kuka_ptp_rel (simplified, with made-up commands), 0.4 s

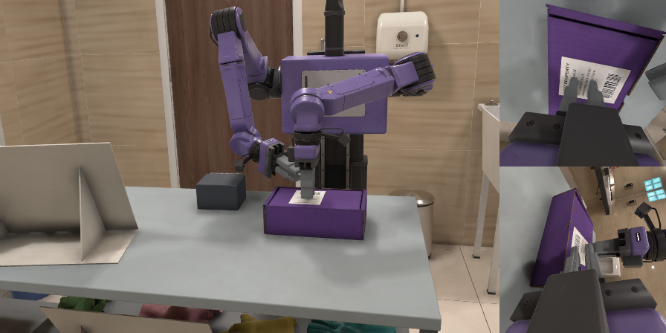R joints 137 9 3 132 -78 75 -106, 467 -87 111, 58 76 -29, 26 17 95, 13. L joints 102 0 70 61 -43 -92 -8, 565 -46 93, 3 0 -100, -100 5 -3, 21. Torso joints 726. Base. Camera 1769 61 493, -94 -20 -26, -19 98 -4

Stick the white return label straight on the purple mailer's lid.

R: PTP_REL {A1 9.80, A2 -6.07, A3 -0.75, A4 3.16, A5 2.88, A6 -9.70, A7 8.34}
L: PTP_REL {A1 -1.40, A2 0.63, A3 0.06, A4 2.24, A5 -2.27, A6 1.33, A7 1.31}
L: GRIP(41.6)
